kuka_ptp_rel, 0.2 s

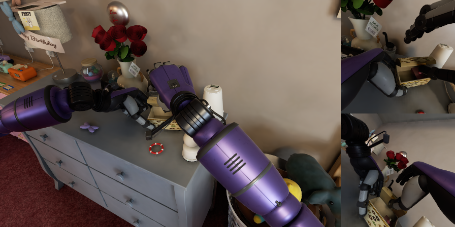R joints 62 11 -59 99 18 -40 31, 845 224 171, 53 49 -69, 41 56 72, 90, tips 26 24 218, 37 140 220, 7 140 219, -22 141 213, -48 144 191. L joints 54 55 -52 116 41 -59 96, 835 272 32, 25 -61 -75, -91 -41 3, 60, tips 27 -23 218, 26 -138 219, 11 -79 110, -18 -74 98, -39 -74 89. Torso joints 393. Camera 232 -207 644, 67 42 -61, 49 -87 -6

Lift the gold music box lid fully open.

R: PTP_REL {A1 -2.34, A2 -2.18, A3 2.56, A4 -0.77, A5 -6.39, A6 1.73, A7 0.93}
R: GRIP(89.9)
L: GRIP(44.3)
